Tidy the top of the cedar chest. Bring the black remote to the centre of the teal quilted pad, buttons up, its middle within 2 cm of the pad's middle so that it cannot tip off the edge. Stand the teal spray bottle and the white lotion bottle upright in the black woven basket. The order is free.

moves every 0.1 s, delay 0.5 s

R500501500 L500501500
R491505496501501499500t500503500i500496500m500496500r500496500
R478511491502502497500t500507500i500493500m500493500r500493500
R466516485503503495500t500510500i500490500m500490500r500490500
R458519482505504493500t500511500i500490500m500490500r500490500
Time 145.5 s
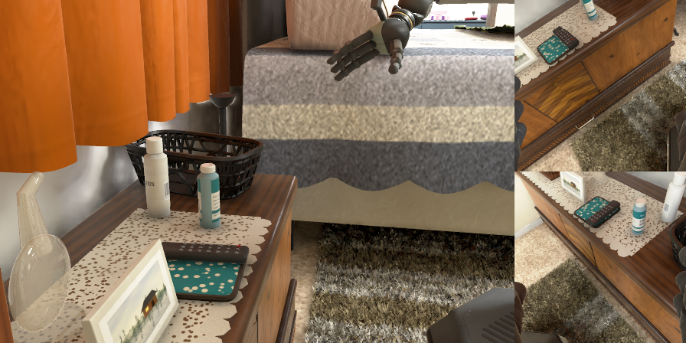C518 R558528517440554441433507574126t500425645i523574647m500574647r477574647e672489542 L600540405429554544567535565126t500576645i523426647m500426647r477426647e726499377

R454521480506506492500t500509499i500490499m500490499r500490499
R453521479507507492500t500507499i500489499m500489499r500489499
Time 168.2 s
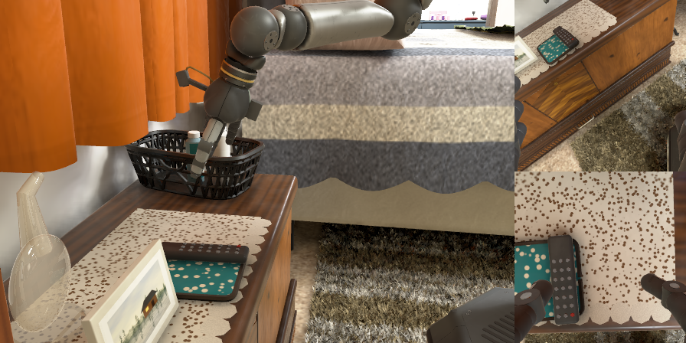C518 R477560452461592510514495599076t500450645i523602629m500543647r477603628e569502504 L600540405429555544567535565126t500576645i523426647m500426647r477426647e726499377

hold
hold
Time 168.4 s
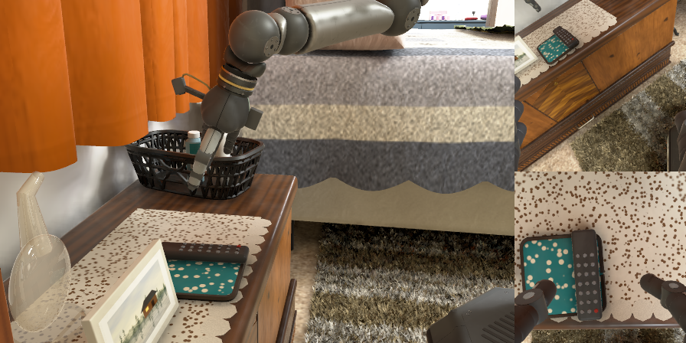C518 R477561443461592509513495599069t500453645i523603629m500540647r477602629e567500498 L600540405429554544567535565126t500576645i523426647m500426647r477426647e726499377

hold
hold
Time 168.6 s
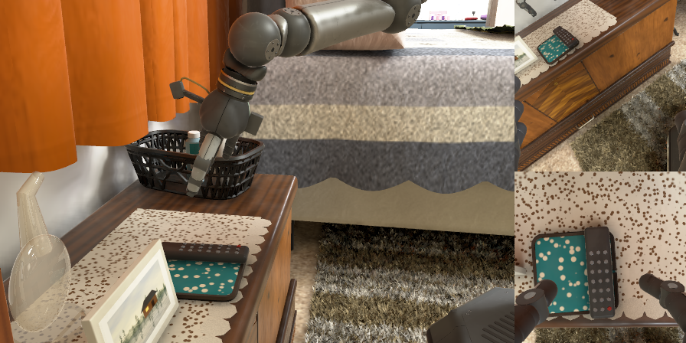C518 R477562441461592509513495599071t500453645i523602630m500542647r477602629e567499496 L600540405429554544567535565126t500576645i523426647m500426647r477426647e726499377

R500501501
hold
R500501501
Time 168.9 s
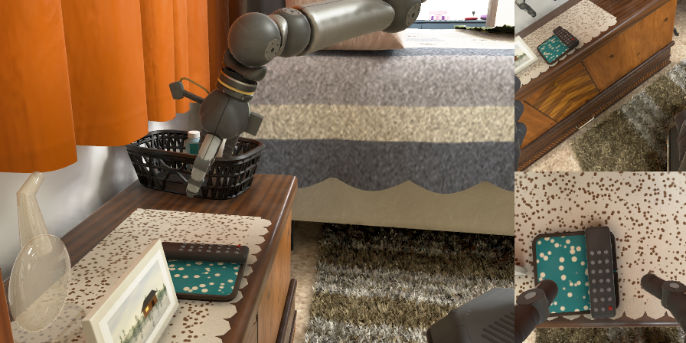C518 R477562441461592509513495599072t500454645i523602630m500543647r477602629e567499496 L600540405429554544567535565126t500576645i523426647m500426647r477426647e726499377

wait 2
R500503501e502503498 L501503501
R501509500e502509498 L501510501e499508497
R501518500e500516499 L500518501e499516497
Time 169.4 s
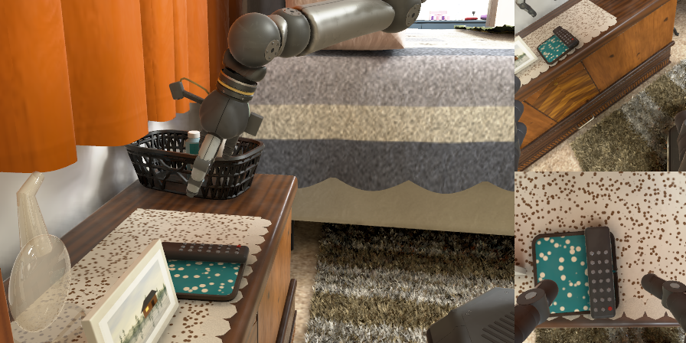C518 R477562441461592509513495599072t500454645i523602630m500543647r477602629e567499496 L600540405429554544567535565126t500576645i523426647m500426647r477426647e726499377

R500524500e499520499 L500524500e499520498
R500527500e499520499 L500527500e499521499
R500523500e499519499 L501523500e499520498
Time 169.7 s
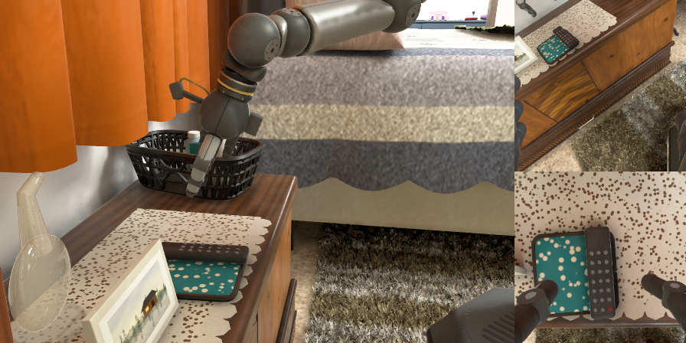C518 R477562441461592509513495599072t500454645i523602630m500543647r477602629e567500496 L600541405429554544567535565126t500576645i523426647m500426647r477426647e726499377

R500521500e499520500 L501521501e499520497
R501517500e499520501 L500518501e499519496
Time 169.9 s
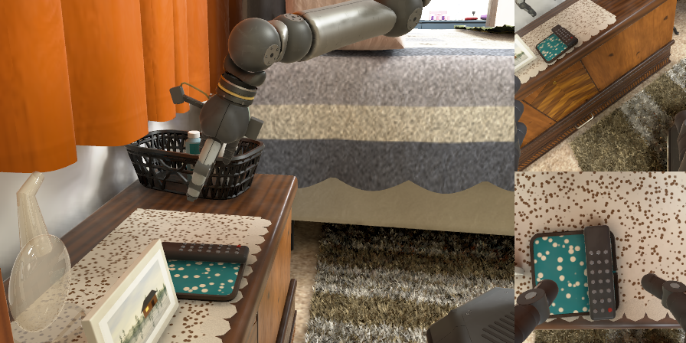C518 R477566441461592509513495599072t500454645i523602630m500543647r477602629e567503496 L600545405429554544567535565126t500576645i523426647m500426647r477426647e726503377

R501512500e499518501 L500513501e499516495
Le500508496
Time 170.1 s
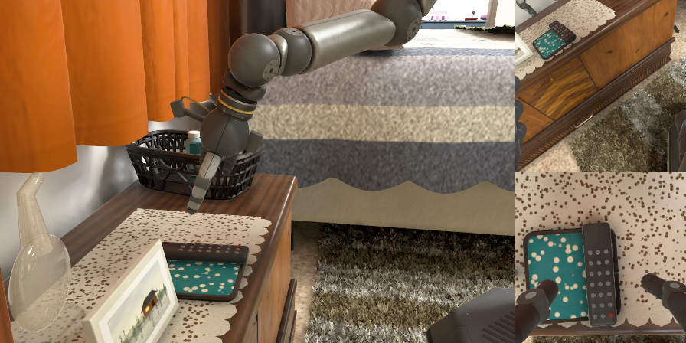C518 R477572441461592509513495599072t500454645i523602630m500543647r477602629e567508495 L600550405429554544567535565126t500576645i523426647m500426647r477426647e726508378

hold
R500500501
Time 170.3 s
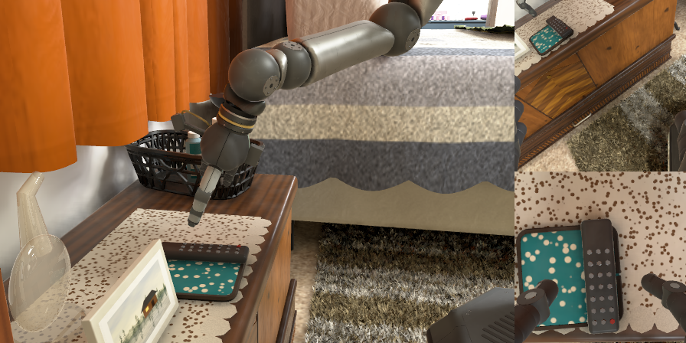C518 R477576441461592509513495599072t500454645i523602630m500543647r477602629e567512495 L600555405429554544567535565126t500576645i523426647m500426647r477426647e726512378

hold
hold
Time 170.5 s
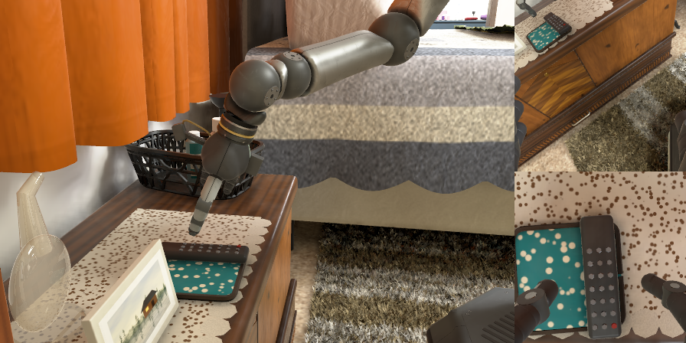C518 R477580441461592509513495599072t500454645i523602630m500543647r477602629e567517496 L600558405429554544567535565126t500576645i523426647m500426647r477426647e726516377

R500515501t500502500m500497500
R500528501500501500500t500504500m500495500
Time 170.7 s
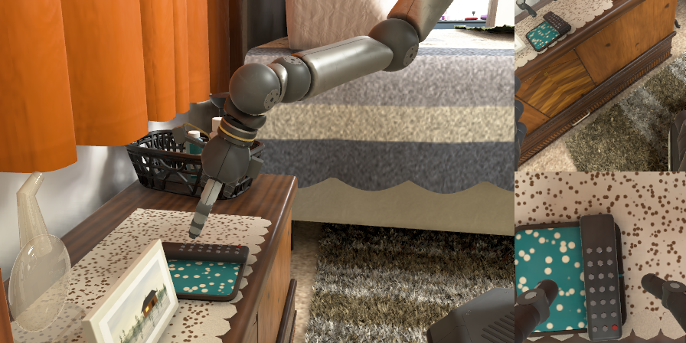C518 R477579441461592509513495599072t500454645i523602630m500543647r477602629e567517496 L600558405429554544567535565126t500576645i523426647m500426647r477426647e726517377

R500531501t500504500
R500527501500501500500t500504500m500495500
R501521501t500504500 L501501500
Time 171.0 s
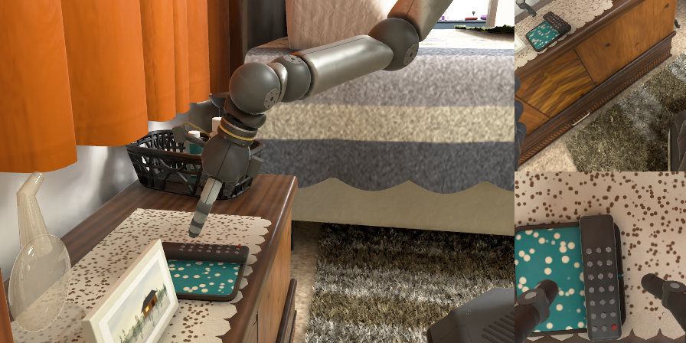C518 R477579441461592509513495599072t500454645i523602630m500543647r477602629e567517496 L600558405429554544567535565126t500576645i523426647m500426647r477426647e726517377

R500514500t500505500
R500507501m500494499
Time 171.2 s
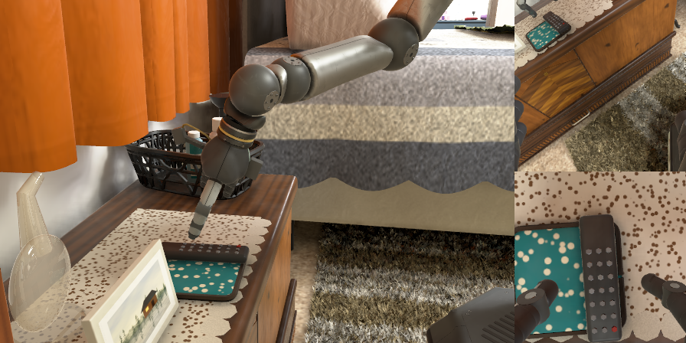C518 R477584441462592509513495599070t500454645i523602629m500542647r477602629e567517494 L600558405429554544567535565126t500576645i523426647m500426647r477426647e726517377

Rt500509498i500496503m500485497r500497502
Rt500515497i500494505m500478495r500494505
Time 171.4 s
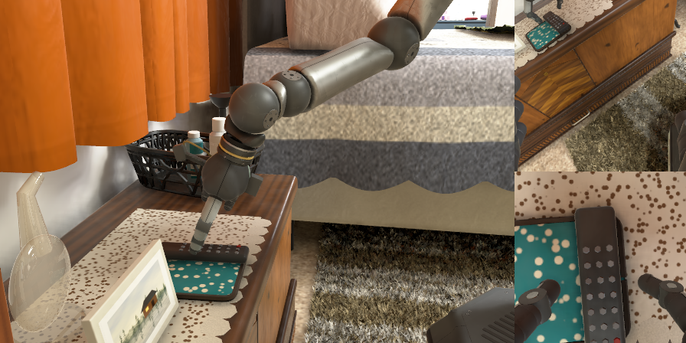C518 R477590441462592510514495599065t500457645i523602629m500539647r477602629e567516492 L600558405429554544567535565126t500576645i523426647m500426647r477426647e726517377

Rt500501500i500501499m500505501r500501499
hold
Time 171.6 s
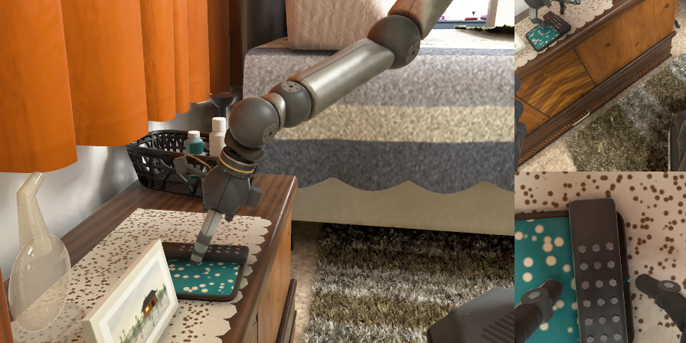C518 R477594442462592510514495599061t500459645i523602629m500537647r477602629e566515491 L600558405429554544567535565126t500576645i523426647m500426647r477426647e726517377

Rt500495501m500515502
Rt500498501m500502500
